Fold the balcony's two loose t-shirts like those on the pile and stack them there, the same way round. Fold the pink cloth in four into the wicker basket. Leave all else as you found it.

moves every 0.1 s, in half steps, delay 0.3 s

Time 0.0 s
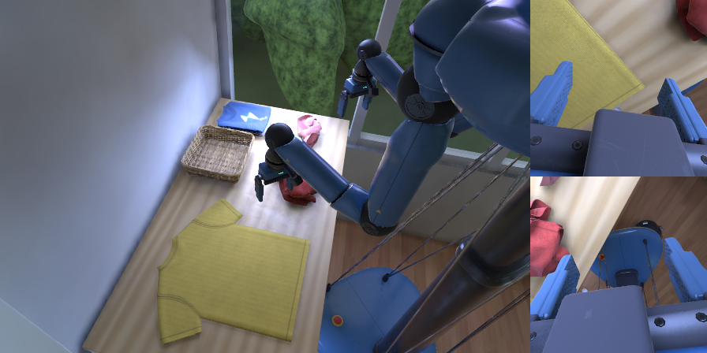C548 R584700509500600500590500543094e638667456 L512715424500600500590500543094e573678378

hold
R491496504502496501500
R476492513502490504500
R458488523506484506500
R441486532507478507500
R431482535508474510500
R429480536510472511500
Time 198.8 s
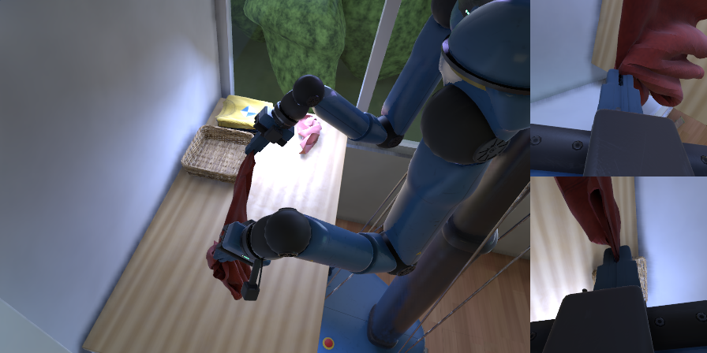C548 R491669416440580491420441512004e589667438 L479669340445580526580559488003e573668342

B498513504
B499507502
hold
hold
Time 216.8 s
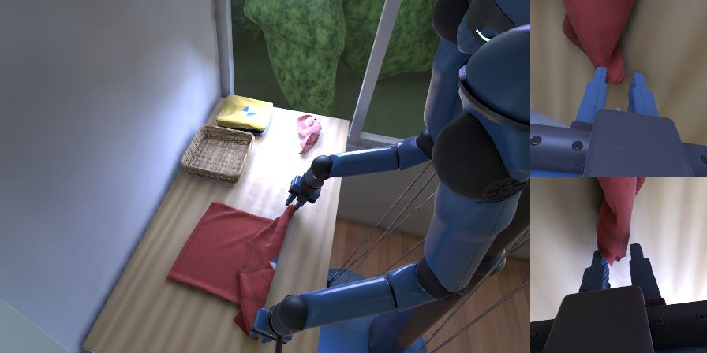C548 R530753442468594508409467524026e622666432 L501753330467594509591534477027e593665333

R481444493491500476500 L485444521497500475500
R469446478490500478506 L480446537499500476500
R461458469490502478500 L481458547499500476500
R457472467489506479500 L481472550500498477503
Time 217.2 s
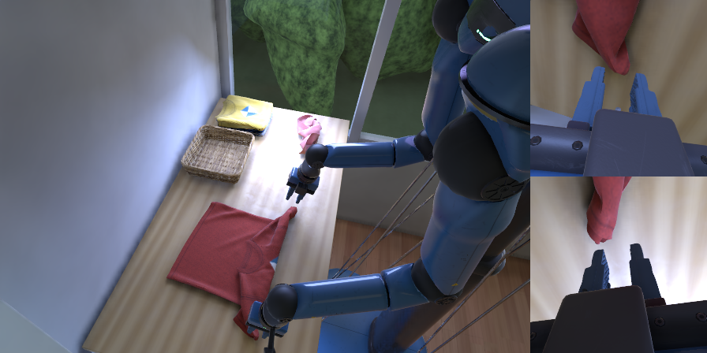C548 R529743443481598504405481524031e616667432 L499743332482598505595519476031e586667331

R460486466491512485500 L481486550500492481500
R464494466491520488500 L482494548501488484500
R467498466491524488500 L486498545502486485500
R464500466490524489503 L486500545504486486500
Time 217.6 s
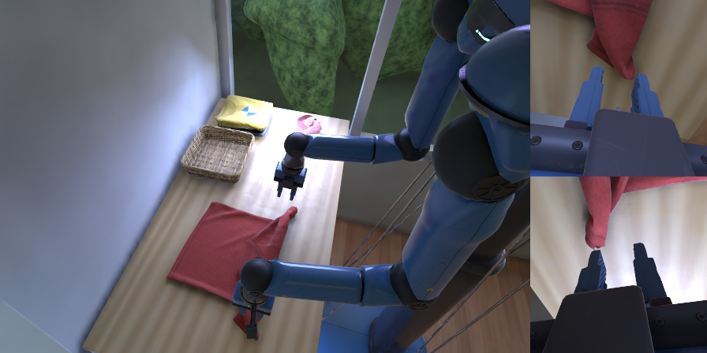C548 R520735436496600497404497528032e601668433 L495735342499600504597502477034e574668330

R465500465490524489500 L486500545503486488500
R467498466490524489500 L486500545501486487503
R468498464490524489500 L487500544501484487500
R469500462492524490500 L490498543501486487500
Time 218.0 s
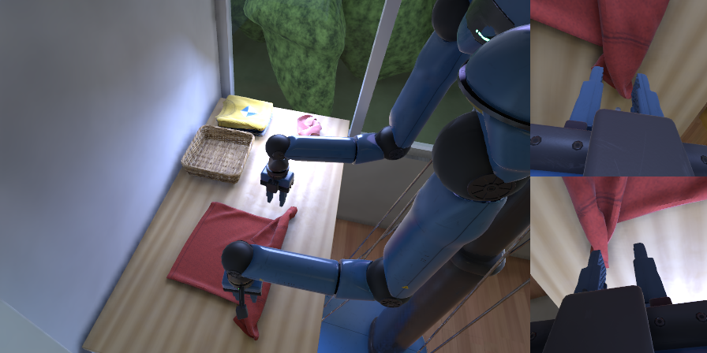C548 R514735430503600491410507543032e591668434 L492735351508600505599493486034e565668331

R475500468493518493500 L494498536502488489500
R483498478494512494500 L496498526502492492500
R493498489497508498500
hold
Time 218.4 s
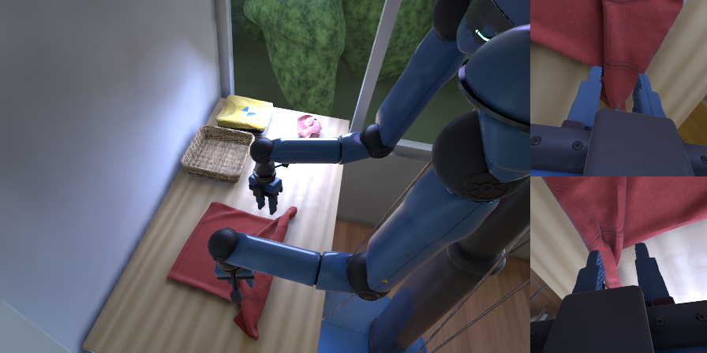C548 R506735421509598483421518559035e579666433 L489735362518598507598482498037e554667335

R500500500500500500500 L502500501
hold
R500498500 L500500500
R500500500 L498502499501498498500
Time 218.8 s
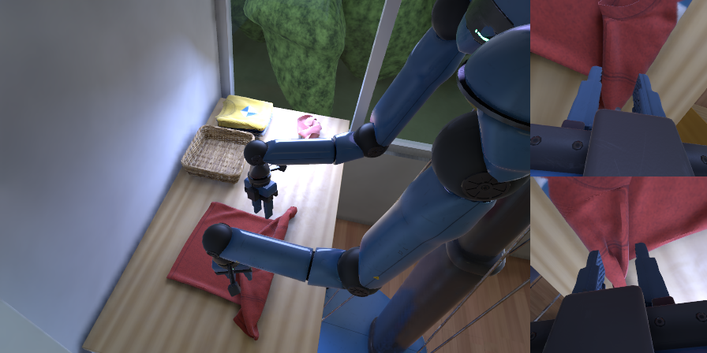C548 R504735419510597480424521562035e577665433 L489735364521597509598479501037e553667336

R503514499499504497500 L499512494499496494500
R507528500498508492500 L498526492495494492500
R510542499498512485500 L499544490493492489500
R511554497497514482500 L497556489492488483497
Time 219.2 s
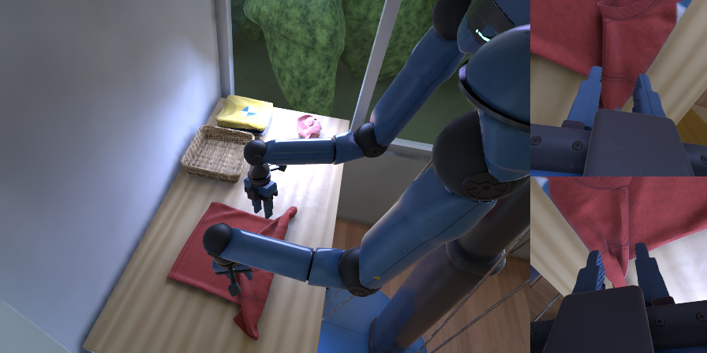C548 R504735419511597480424521562035e577665433 L489735364521597509598479501037e552667336

R512558496496514483500 L501560491493490484500
R512558496497510489500 L505556496495492490500
R509548494499506494500 L507546500496496495500
R506532494 L509532501
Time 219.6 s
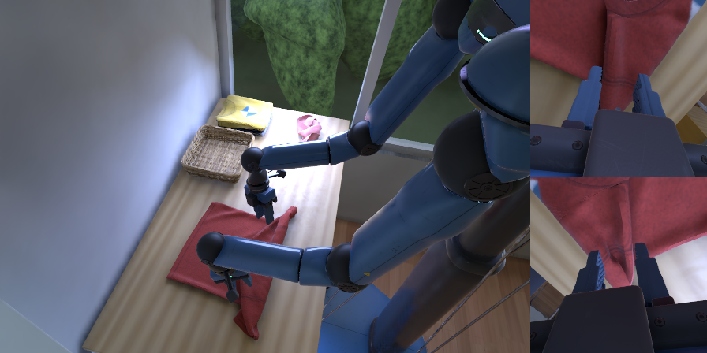C548 R506746418520595477434531568035e569663433 L489746362531595506594468510037e542664338

R504514498 L507516500
R503504499
R501500498499500502497
R500500500500500500508
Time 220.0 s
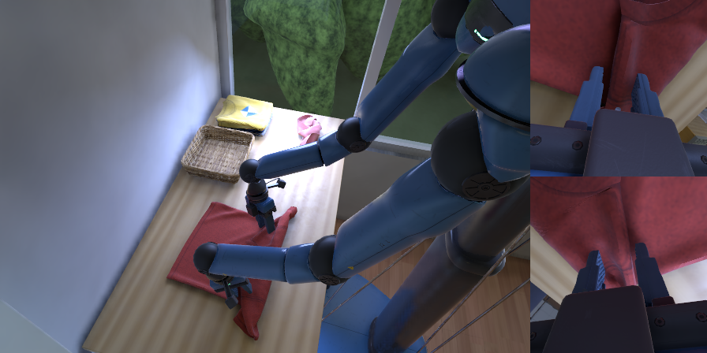C548 R508755417523594475438534571035e564661433 L490755362535594505593465513034e538663340

hold
hold
hold
hold
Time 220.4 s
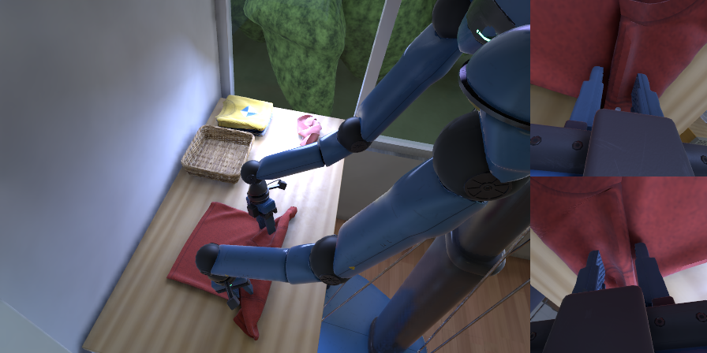C548 R508755417522594475438534571035e565661433 L490755362534594505593465513034e538663340

hold
R500500500500500500494 L500500500500500500494
R500502500500500500490 L500502500500500500490
L500504500
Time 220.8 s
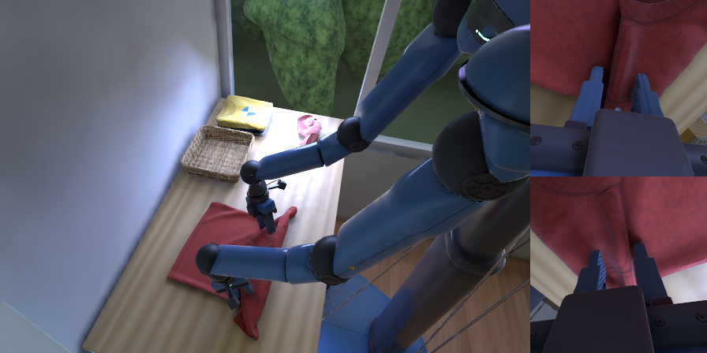C548 R508755417523594475438534571033e564661433 L490755362534594505593465513034e538663340

R501502498500500500490 L502502501500500500490
R501502498 L502502501500500500490
R500502500500500500494 L500502500500500500490
R500502500 L500502500500500500490
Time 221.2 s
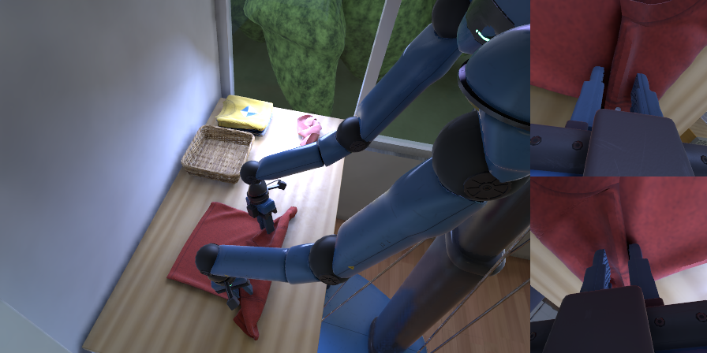C548 R508756417523594475438534571017e564661433 L490756362534594505593465513025e538662340

R500502500500500500497 L500502500500500500493
R500502500 L500502500
R500502500500500500495 L500502500500500500495
R500502500 L501502498
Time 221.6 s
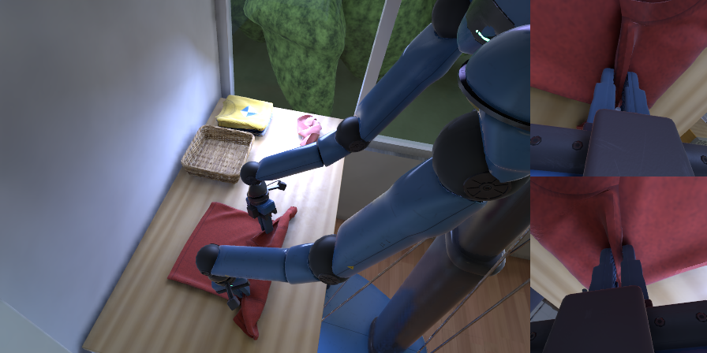C548 R508756417523594475438534571005e563660433 L490756362534594505593465513004e537662340

R501502498 L501502498
L502502501
hold
hold
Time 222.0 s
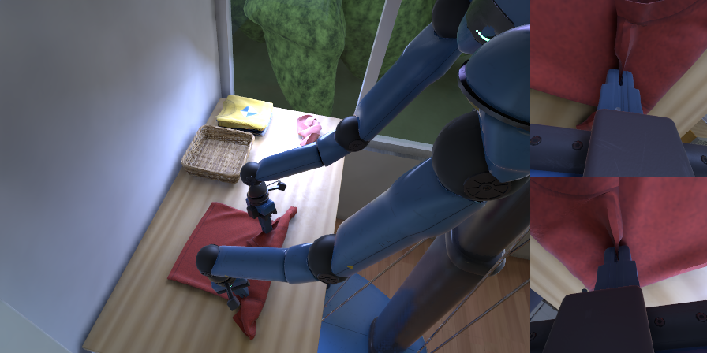C548 R508757417523594475438534571002e563660433 L490757362534594505593465513003e537662340

hold
hold
R500500500
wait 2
R501488503501496503500 L501488498501502503500
R501472506502492504500 L500474496499504506500
R505458508506488506500 L501458494499508509500
R505448508507484507500 L504446493500510512500
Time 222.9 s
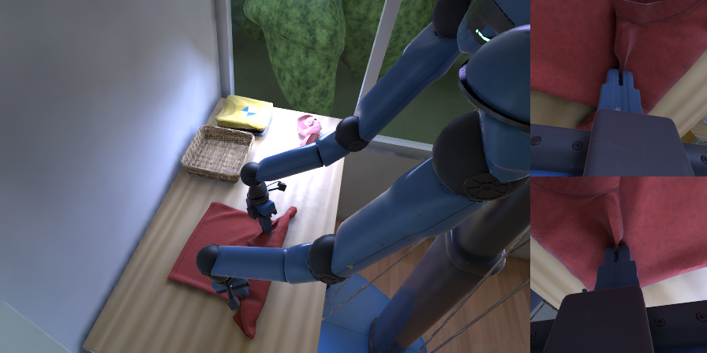C548 R508757417523594475438534570002e564661433 L491757362534594505593465512003e538663339

R507444504508480510500 L508444495499512513500
R507444500507478511500 L509444496499514513500
R511444497507476511500 L509444496501516514500
R511446497510474511500 L511446497501516514500
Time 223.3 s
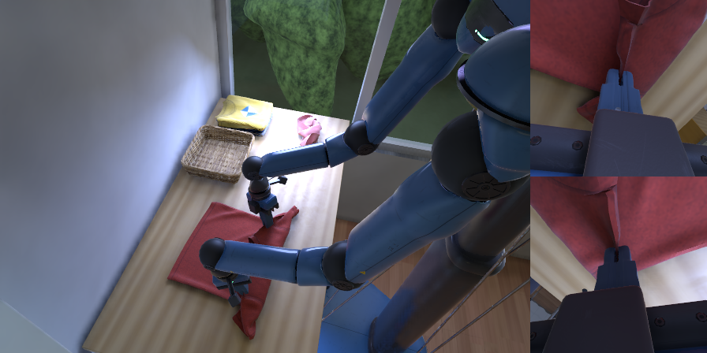C548 R509747418520596481429527565002e574664432 L491747361527596502596473507003e550666337

R514450497510474511500 L515450498499516516500
R517456496509476512500 L518456497499516516500
R519464495508476514500 L520464494502516515500
R521470496507474516500 L524470491502516515500
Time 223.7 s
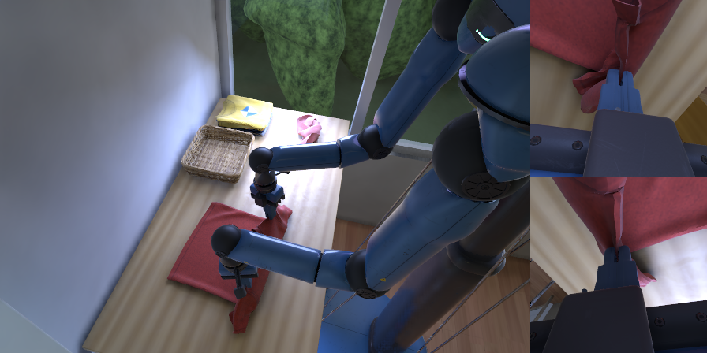C548 R511735418514599491416516552002e583667431 L493735360516599500599484495003e561668334

R524476496507474516500 L527476491502516515500
R526482495505476515500 L530482490502516515500
R531496496504480512500 L535496489502516515500
R535510493504484512500 L537510490503514514500
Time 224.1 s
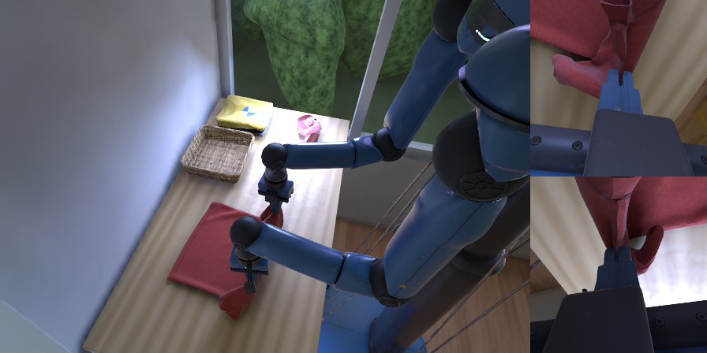C548 R515727417503600498407504535002e594668432 L498727359504600500598496483003e572668329

R539526491504486512500 L540526489504512512500
R541538490503488511500 L541538487503512511500
R540544492501488510500 L541542487503512511500
R539544494501488510500 L540544489504512509500
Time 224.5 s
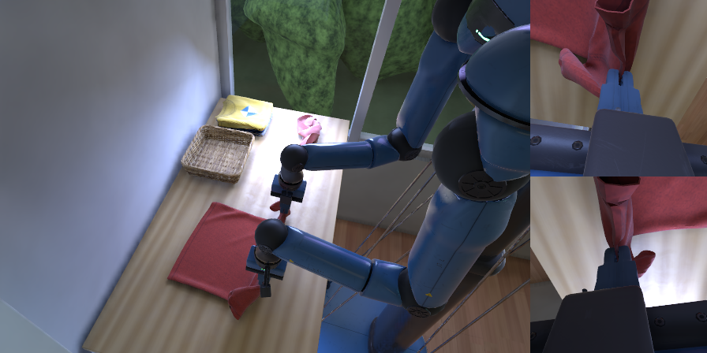C548 R522727416493600501403493522002e605668434 L506727356493600503596507472003e586667324

R537544492500488507500 L540544489503510507500
R536544491500490504500 L537544490501510506500
R536544491500490504500 L535544489500512504500
R536544491501488503500 L535544489501512503500
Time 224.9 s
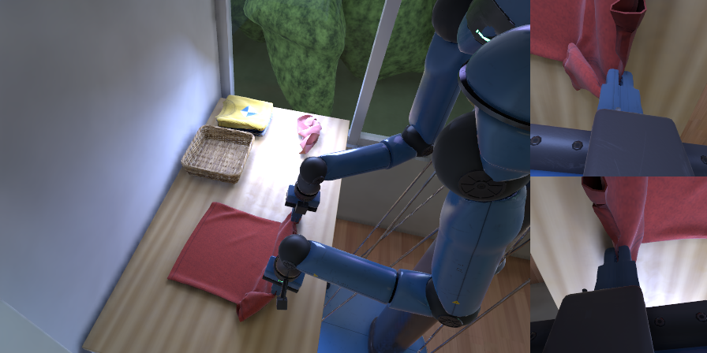C548 R530735414486599502402486513002e613668437 L514736354487599505593514465003e594664320

R535544493501488503500 L537544490502510501500
R534544495499490502500 L534542490502510501500
R528536496500492500500 L529534492499508502500
R519524495 L519524493499506502500
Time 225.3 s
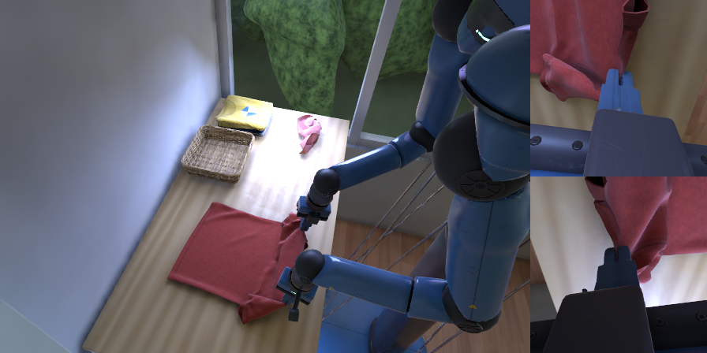C548 R538745412483599501402483505002e619666441 L522746352485599507589517457003e600662317

R510512499500498500500 L510514495
L504504498
hold
R500500500
